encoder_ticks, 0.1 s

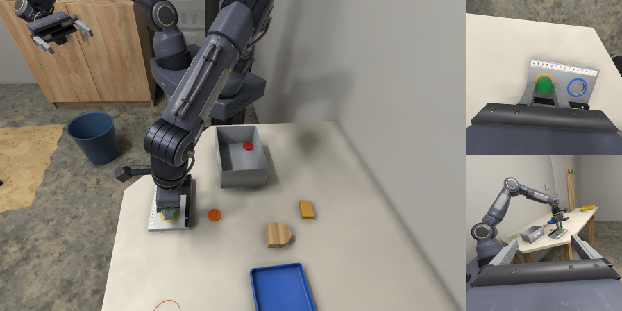R joints 12 30 -1 100 62 87 56, 451 -100 1015, -4 100 -7, 99 3 -14, 110. L joints 26 40 3 75 -16 55 123, 538 422 805, 9 -8 -99, -64 -77 1, 34. Torso joints 426. Camera 692 718 1341, -54 -41 -73, -66 74 7
2189,2390,2032,3184,2755,3033,2688,110,2345,2503,2079,2897,1862,2677,3449,34,426

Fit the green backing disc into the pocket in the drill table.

2189,2391,2032,3183,2755,3033,2688,110,2346,2509,2078,2900,1861,2668,3449,27,426
